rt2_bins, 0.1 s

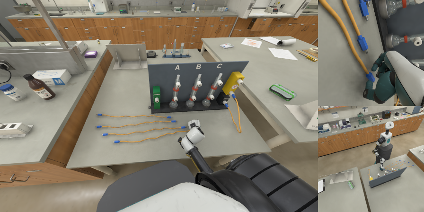R 332 -408 5, -7 -55 -83, 99 -12 0, 14, tips 17 27 107, 17 68 107, 6 43 74, -10 41 66, -21 39 60. Base. Head -19 49. Camera 74 -30 708, 61 -22 -77, -33 -94 0

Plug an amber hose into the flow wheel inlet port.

0 128 128 127 128 128 128 217 128 128 128 128 128 128 128 128 128 128 128 128 128 128 128 128 128 128 128 128
